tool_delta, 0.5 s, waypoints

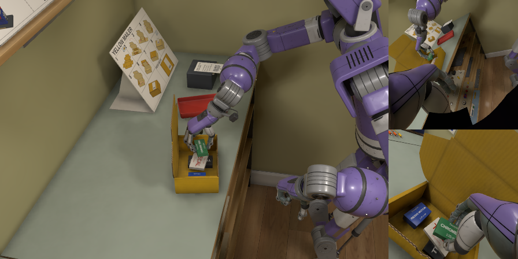R -19 1018 1216, 1 100 1, -99 1 -12, 31, tips 15 21 124, 24 67 125, 7 68 125, -10 43 56. L 234 970 887, 0 100 0, 43 0 -90, 54, tips 15 -13 124, 24 -81 125, 6 -81 126, -10 -40 66. Base. Camera 1921, -2 61 79, 100 4 0

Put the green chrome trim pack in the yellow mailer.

R499506541499500500485t501514497i499493498m500493498r500500500 L500500500500500500501t500500501i500501500r500500500
